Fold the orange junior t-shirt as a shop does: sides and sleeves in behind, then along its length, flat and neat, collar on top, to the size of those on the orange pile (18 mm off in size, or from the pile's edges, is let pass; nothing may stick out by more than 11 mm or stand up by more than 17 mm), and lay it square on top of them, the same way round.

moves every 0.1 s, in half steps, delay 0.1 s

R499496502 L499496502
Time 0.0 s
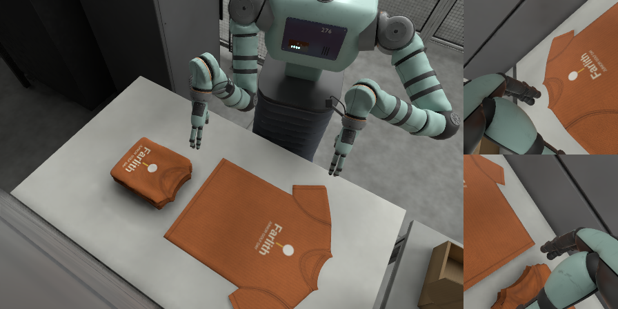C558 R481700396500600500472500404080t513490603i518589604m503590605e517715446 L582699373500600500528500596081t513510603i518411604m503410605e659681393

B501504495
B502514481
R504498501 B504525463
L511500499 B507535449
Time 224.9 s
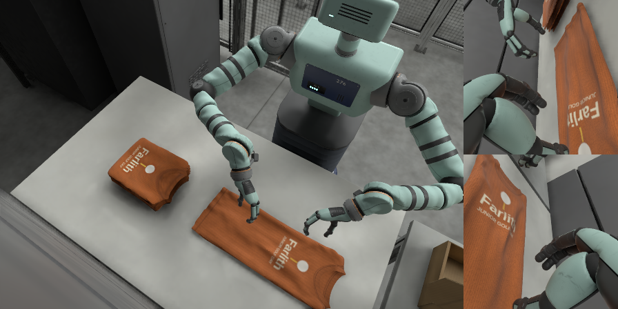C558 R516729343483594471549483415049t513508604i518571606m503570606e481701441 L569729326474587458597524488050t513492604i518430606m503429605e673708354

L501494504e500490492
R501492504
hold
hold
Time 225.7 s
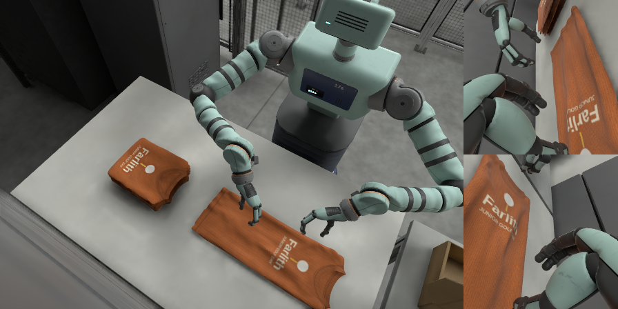C558 R518730340482594470555485418046t513510604i518570606m503569605e480703438 L566730327473586457596521482046t513490604i518431606m503431605e672707352

R517504472500482508500t500499500 L467506511491516495500t500502500
R515506471500482508500i500501500m500501500 L467508511492516493500
R515508471498482508500 L466510511492516493500
R515512469498482508500 L465512513491516495500
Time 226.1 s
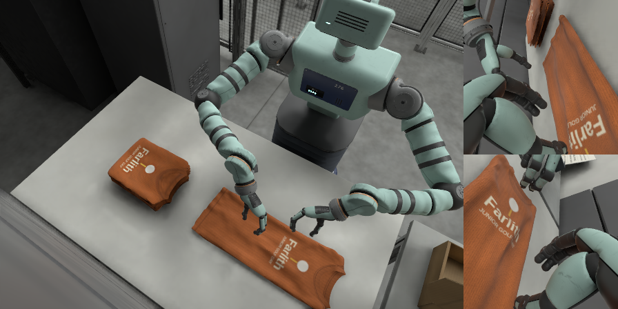C558 R521732332480592467568488427045t513511604i518569606m503568605e487703430 L558732329471585455593514467045t513489604i518431606m503431605e663709349

R515514469500484508500t500499500 L465514513493516496500
R515514471500484508500 L465514513493514496500
R516514474498484506500 L464516515493514496500
R514516473498484506500 L464518516495514496500
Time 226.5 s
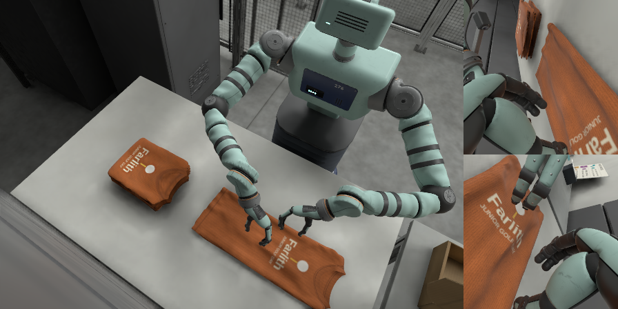C558 R524735325479591465576492435046t512510604i518569606m503568605e492703425 L551736331469583454590510458046t513490604i518431606m503431605e657710348

R513520470496484507500 L464520515495512496500
R512524472496484507500 L465522513495510496500
R511528478498488506500 L471524512495508496500
R510530486499492504500 L478524512496506499500
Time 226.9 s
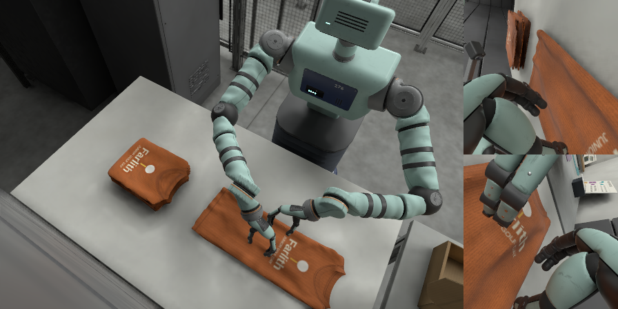C558 R527741318480590461584495445046t512510604i518569606m503568605e500704419 L543741334468582454586505449046t513490604i518431606m503431605e649713347

R508530494 L486526511498504499500
R507528498 L494528507
R504528501 L496528505
R503524503 L499526504
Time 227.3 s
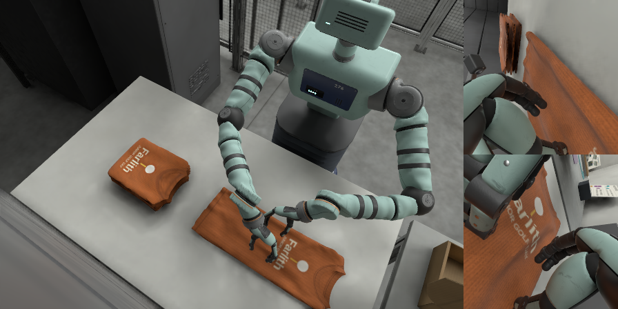C558 R528748316480589460585496447046t512510604i518569606m503568605e505707416 L540748335467582454585504447046t513490604i518431606m503431605e646716349

R501512502 L499514502
R499502504
L499498504
hold
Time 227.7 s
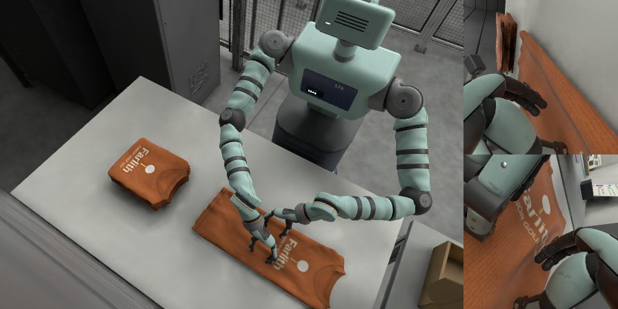C558 R528751316480589460585496447046t512510604i518569606m503568605e506709416 L540751335467582453585504447046t513490604i518431606m503431605e645719350

hold
hold
R501500504498500499500 L501500502
R503506505496500499500 L503506503501500502500
R500510506 L503506503501500504500
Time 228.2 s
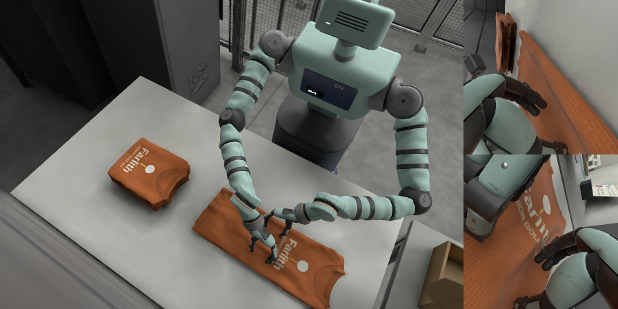C558 R528751316480589459585495447046t512510604i518569606m503568605e506709417 L540751335467582454585505447046t513490604i518431606m503431605e645719350

R500510506 L501502502
R501504504 L499500502
L499500504
L499500504
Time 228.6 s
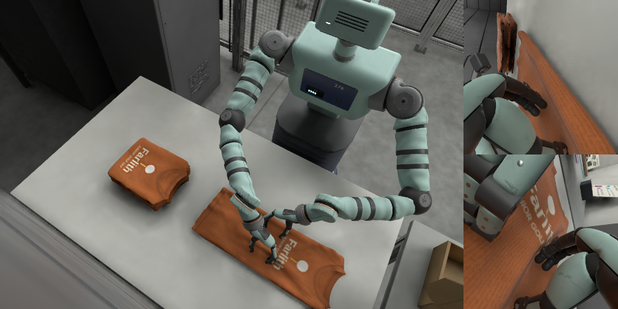C558 R529753317480589458585494447046t512510604i517569606m503568605e506711417 L540753335465582454585506447046t513490604i518431606m503431605e646720350

R499500502t501500500 L499500502
hold
Rt502500500i501500500 L501500502
R499502504 L499502502
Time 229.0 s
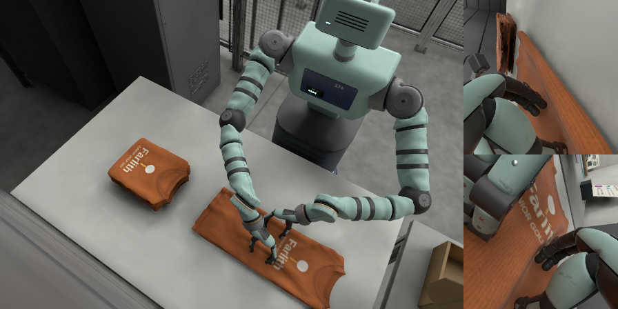C558 R529753316480589458585495447046t512510604i517569606m503568605e506711417 L540753335465582454585506447046t512490604i518431606m503431605e646721351

hold
L499500502
Rt502499501 L499502502t501500501
hold
Rt503499501i500499500 L500502500
Lt502500500i501500499
Ri500499499
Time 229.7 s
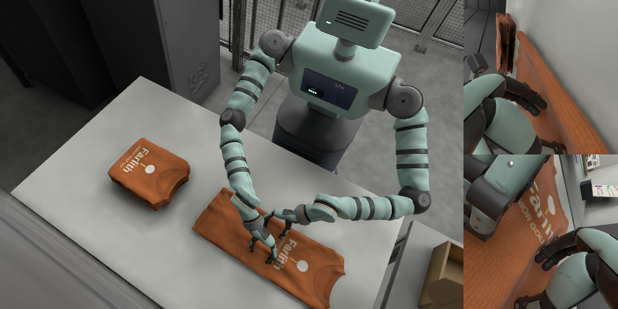C558 R529753317480589458585495447045t512511605i518569605m503568605e506711417 L540753336465581454585506447046t511490605i517432606m503431605e646721351

L500504500t503501500
Rt504498500
L499502502
Lt504501500i501500501
R499502502i501499501
Rt502504500i500494501m500495500 Lt502495500i500505501m500505500
Rt501504500i500495501 Li500505500
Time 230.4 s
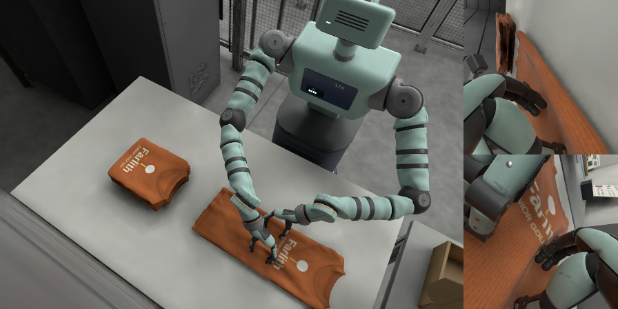C558 R529753317480589458585495447045t512510605i518568605m503568605e506711417 L540754336465581454585506447046t511490604i518432605m503432605e646721351

Rt501504500i500495500m500495500 Li500505500m500505500
Rt501505500i500494500m500495500 Lt501495500i500505500m500505500
Rm500495500 Li500505500m500505500
Rt501505500i500494500m500495500 Lt502496500i500506500m500505500
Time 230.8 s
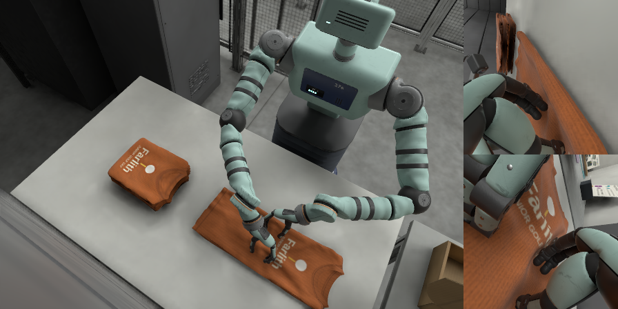C558 R528753317480589458585494447035t511514605i517562606m503561605e506711417 L540754336465581454585506447035t511485604i517436606m503439605e646721351

Rt501505500i500494500m500495500 Lt502495500i501506500m500505500
Rt502505500i500494500m500495500 L500504500i501506500m500505500
Rt502505500i501493500m500495500 Lt502495500i501507500m500505500
Rt501506500i501493500m500495500 Lt501495500i501507500m500505500
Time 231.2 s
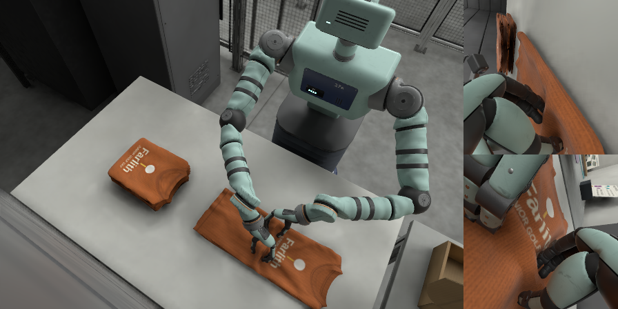C558 R529753317480589458585494447025t512518605i517558606m503555605e506711417 L540753336465581454585507447026t511482604i517440606m503445605e646721351

Rt501506500i501492499m500495500 Lt501495500i501508499m500505500
Rt501506500i500492499m500495500 L502504499t501495500i500509499m500505500
Rt501506500i500492499m500495500 Lt501495500i500503499m500506500
Rt501506500m500495500 Lt501495500m500506500
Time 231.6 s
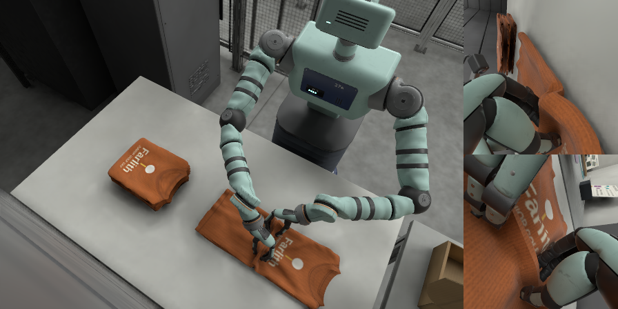C558 R529753317480589458585494447014t512523605i518552606m503549605e506711417 L540753336465581454585507447017t512477605i517446606m503451606e646721351

R499504502500500500500t501507500i500500499m500495500 L500502500t501494500m500506500
Rt501508499m500494499 Lt501494500m500506500
Rt501509499m500494500 L500504500t501493500i501500500m500507499
R499502502t501504499m500494499 Lt501492499m500507498
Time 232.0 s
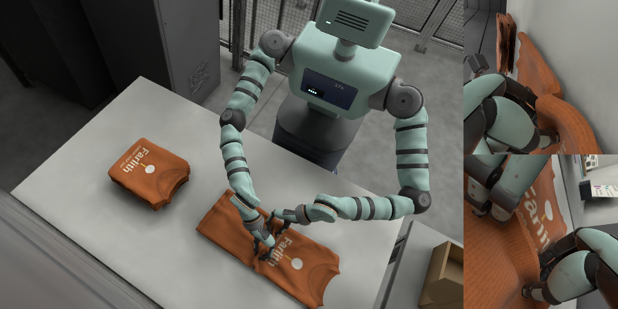C558 R529753317480589458585494447008t512527605i517551605m503544606e506711417 L540753336465581454585506447011t512474605i517445605m503456607e646721351

R499502502t501504499i500501500 Lt501492499m500506498
Rt503519493i500491497m501494496 Lt501495499m500504498
Rt505533485i499482493m501490494 Lt503482493i500509497m501509495
R499504502t507541475i499476488m502487491 Lt505468484i500519493m502514492
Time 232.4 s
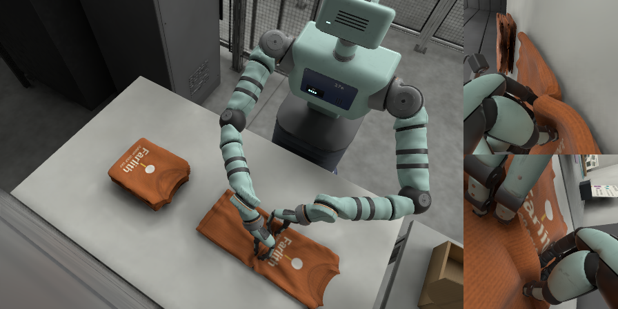C558 R528754316480589458585494447003t512530605i517548604m504543606e506711417 L540754335465581454585507447005t512470605i517446605m502458607e646721351

Rt507540476i500479489 Lt507461476i499524489m503517490
hold
Li498519491
hold
Lm503518489
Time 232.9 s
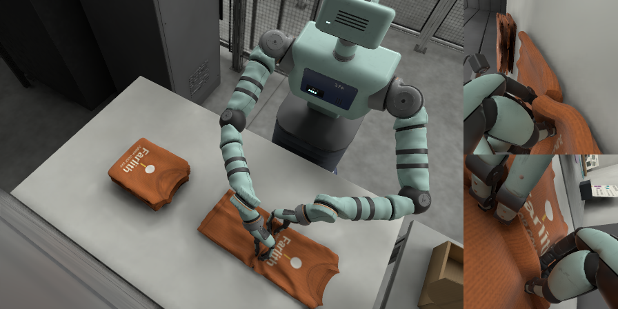C558 R529754317480589458585494447001t511531604i516547604m502543606e506711417 L540754336465581454585506447000t512467604i518451604m502457607e646721351

R499504502
hold
Li499520490
L500504500
hold
hold
hold
hold
R499502502 L500504500
hold
R499504502
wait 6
R499494502 L498496499501498498500
R497486503502498501500 L496488501501498496500
R493476504 L493478504499500496500
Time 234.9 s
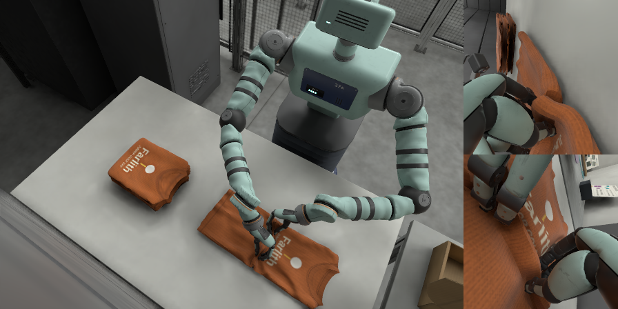C558 R528753317480589458585494448001t511531604i516547604m502543606e506710417 L540753335466582454585506448000t512467604i517451604m502457607e646720350

R489468507502500501500 L491468510497500495500t506463477m503518489
R486462513 L488462513495500494500
R481458513 L483460516496500493500
R477458514499500498500 L476460516495500490500
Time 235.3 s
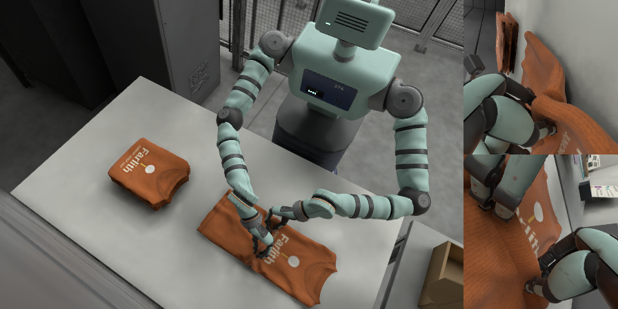C558 R526748317480589459585495448001t511532604i516547604m502543606e503708418 L538748336469582452585502448000t514466604i517452604m503459607e643717349

R475460515497500495500m502485492 L474460517493500489500
R475464515497500495500 L474464517495500490500
R477470514m502485491 L479468515496500493500
R487480509499500498500m501484491 L488480511497500495500
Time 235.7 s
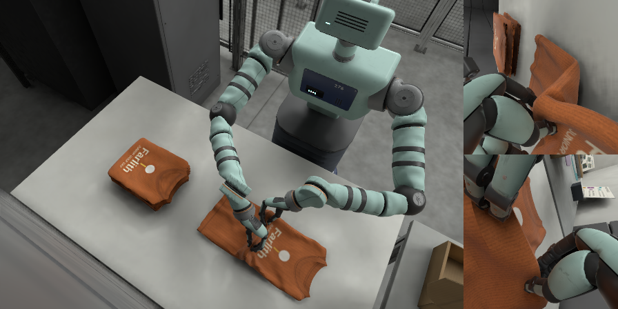C558 R521739320482589458585492448001t512532604i516547604m504544606e498706421 L533740339475582449585494448000t514466604i517452604m503459607e635711346

R496492505
L501496502
hold
hold
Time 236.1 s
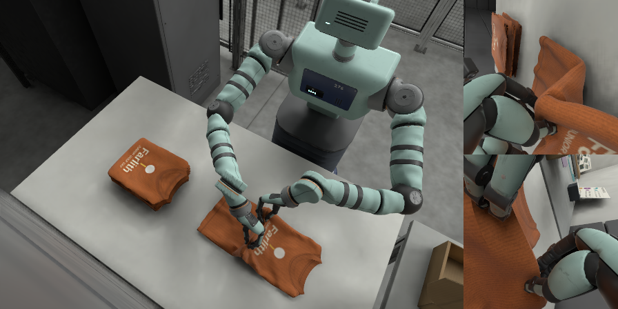C558 R519737321483589457585491448001t512532604i516547604m503544606e496705422 L531737340476582448585491448000t514466604i517452604m503459607e632709346

L501498502
hold
R496490505499500498500 L498492506498500499500
R489478509496500493500 L488478511495500494500
R479468515493502489500 L479466515493500489500
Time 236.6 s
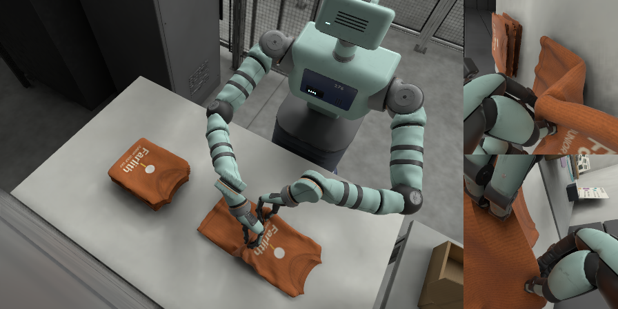C558 R519736321484589457585490448001t512532604i516547604m503544606e496705422 L531737341477582447585490448000t514466604i517452604m503459607e632708346

R472464517493502489500 L473462519493500489500
R469464520493500488500 L471464521491500489500
R468466522492500485500 L470466523492500485500
R465470521490500485500 L468468524492500485500
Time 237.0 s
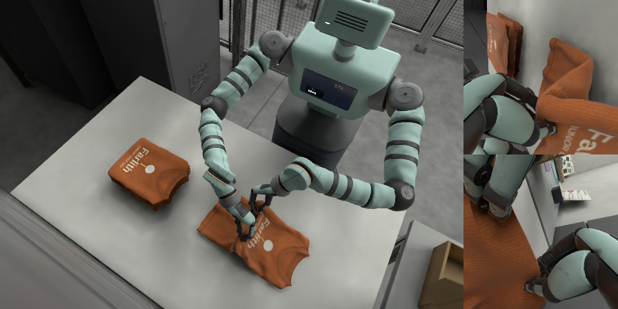C558 R512728325493587451583478448001t512532604i516547604m503544606e489706428 L524728345485580442583478449000t514466604i517452604m503459606e619699346

R462476524490500485500 L463476527490500485500
R461482526490500485500 L463482527490500485500
R462488524490500485500 L465486527490500485500
R467492521492500485500 L468492524491500487500
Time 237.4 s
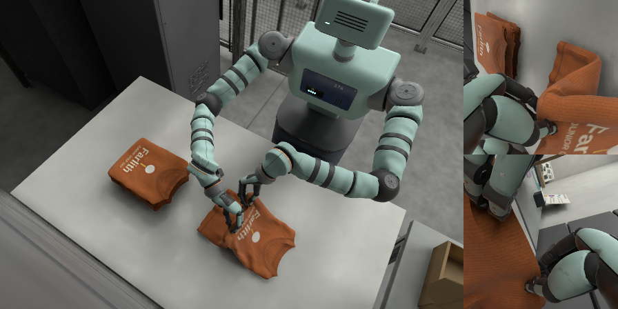C558 R505725329502584445580466450001t512532604i516547604m503544606e486709434 L517725349493577437580466450000t514466604i517452604m503460606e609693349

R473496519493500488500 L475496520493500489500
R484498512494500492500 L485496514494500492500
R494498507
hold
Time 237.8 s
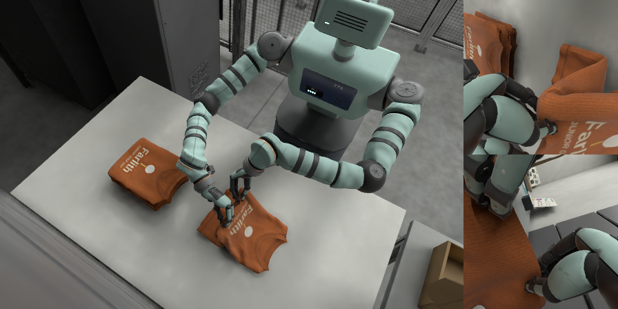C558 R500724333508581441577458452001t511532604i516547604m503544606e484712438 L512724352499574433577457452000t514466604i517452604m503460606e599689354

L504498501
hold
R502496501
hold
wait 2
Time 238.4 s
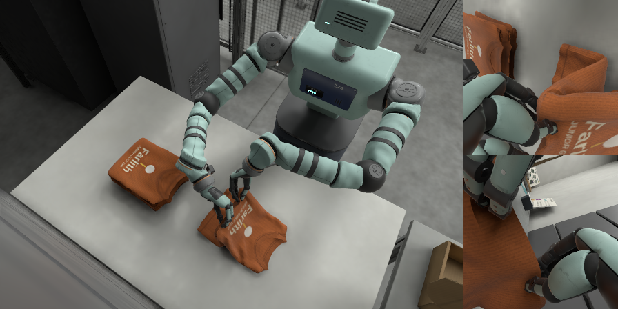C558 R499724333508581441577458452001t511532604i516547604m503544606e484713438 L512724352499574433577458452000t514466604i517452604m503460606e599689354

R499504504499500496500 L499504504499498498500
R494512505498500493500 L496512507497498495500
R490516505496500493500 L491516510496500493500
R489514507494500492500 L491518510496500493500
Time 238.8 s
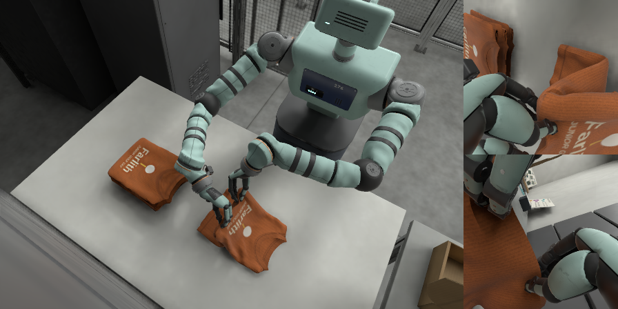C558 R498726333511580441576455453001t511532604i516547604m503544606e484714439 L511726353501573432576455453000t514466604i517452604m503460606e597689355

R491514510495500494500 L491514510495500494500
R493508508497500495500 L493508508497500497500
R499502504 L498502506499500498500
R502498501
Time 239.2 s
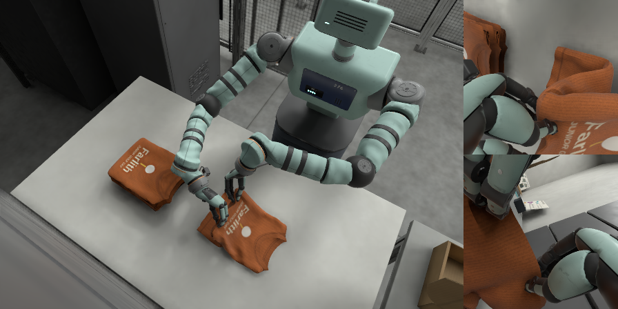C558 R496730334514577438574450454001t511532604i516547604m503544606e485718441 L508730354504571430574451454000t514466604i517452604m503460606e594690358

hold
hold
hold
B500496500
B500484500
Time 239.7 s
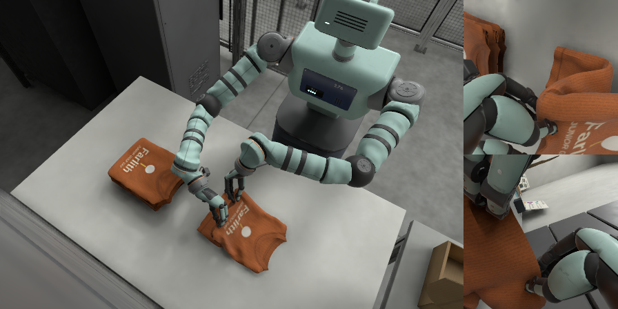C558 R496730334514577438574450454001t511532604i516547604m503544606e484718441 L508730354505571430574450454000t514466604i517452604m503460606e593690359

B500469500
L491498510 B500456500
B500449500
R494498507 B500449500
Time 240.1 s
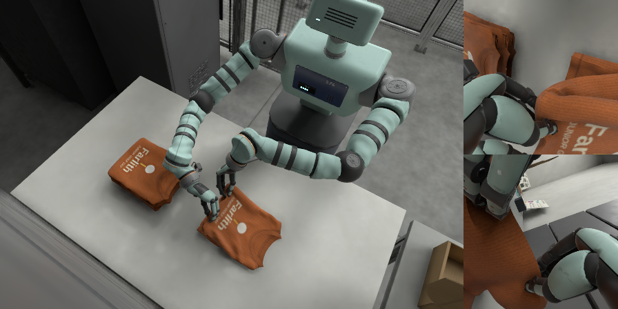C558 R487730340514578439574450454001t511532604i516547604m503544606e474718447 L499730360504572430574451454000t514466604i517452604m503460606e582690365

B500455500
L511496497 B500466501
B500482500
hold
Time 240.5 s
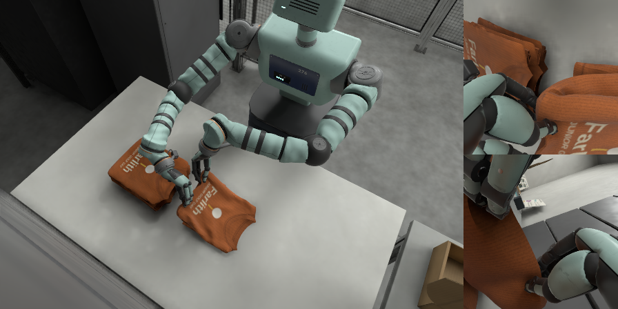C558 R468730352515577438573449455001t511532604i516547604m503544606e458718457 L480730372505571430574450455000t514466604i517452604m503460606e567690375

hold
hold
hold
hold
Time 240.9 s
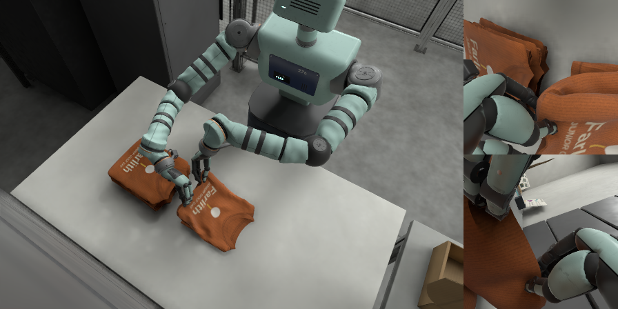C558 R469730351514578438574450454001t511532604i516547604m503544606e457718458 L481730371504572430574451454000t514466604i517452604m503460606e565690376

hold
hold
hold
R504496501
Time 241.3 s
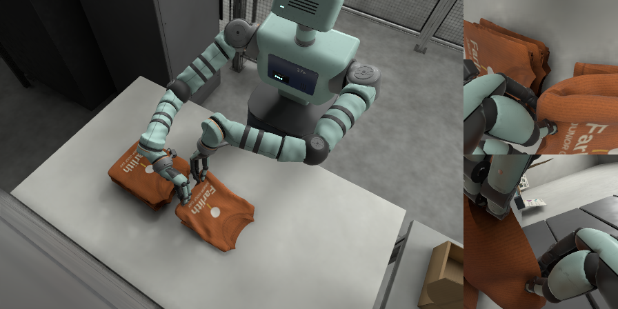C558 R468730352514577438574450454001t511532604i516547604m503544606e457718458 L480730372505571430574450454000t514466604i517452604m503460606e565690376

hold
hold
hold
hold
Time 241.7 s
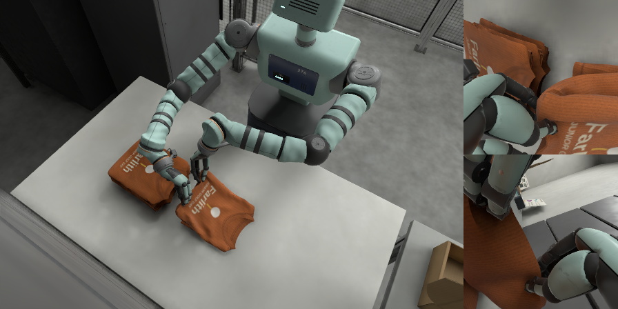C558 R468730352514577438574450454001t511532604i516547604m503544606e457718458 L480730372505571430574450454000t514466604i517452604m503460606e565690376

hold
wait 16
R499488504498500499500 L499488504499500498500
R496480507 L496480507497500497500
R493476508497500497500 L495476509497500497500
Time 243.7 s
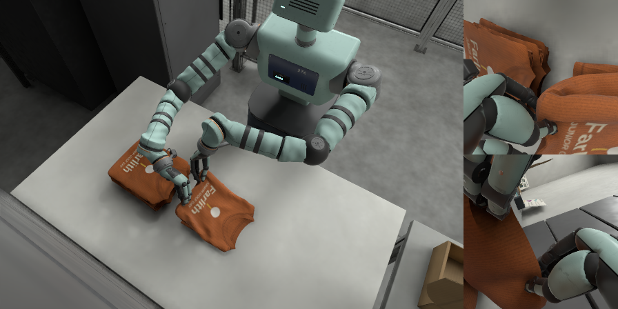C558 R468729352515577438573450455001t511532604i516547604m503544606e457718458 L480729372505571430573450454000t514466604i517452604m503460606e564690376

R491476508 L493478508497500497500
R496486505499500498500 L496484505
hold
R502496501
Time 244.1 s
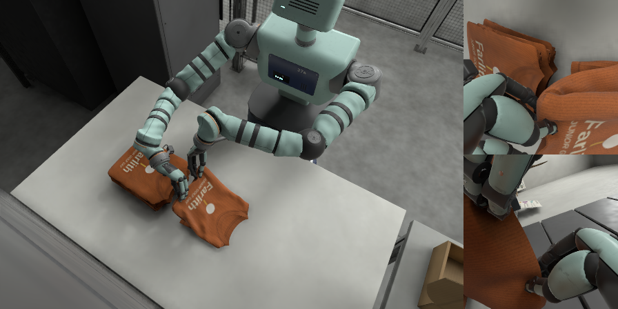C558 R466725353516576437573447455001t511532604i516547604m503544606e456717459 L478725373506569428572447455000t514466604i517452604m503460606e562687378

hold
L503496503
B500495500
B500483500
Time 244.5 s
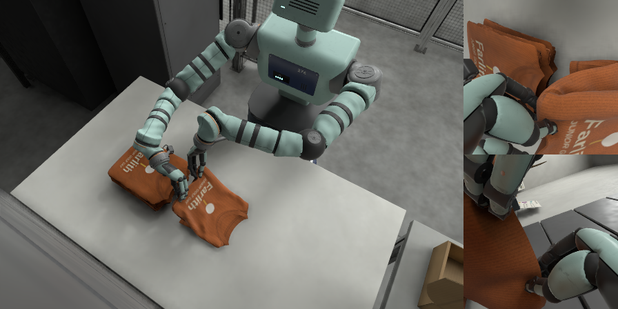C558 R466725353516576437572447455001t511532604i516547604m503544606e455717460 L478725373506569428572447455000t514466604i517452604m503460606e561687379

B500468500
R491498508 B500457500
B500452499
B500455499
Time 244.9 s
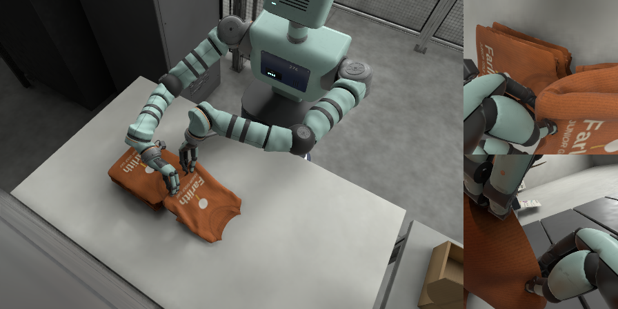C558 R456725359516576437573448455001t511532604i516547604m503544606e445717466 L468725379506570428572448455000t514466604i517452604m503460606e551687385

B500465500
B500481500
hold
L516496496502500501500
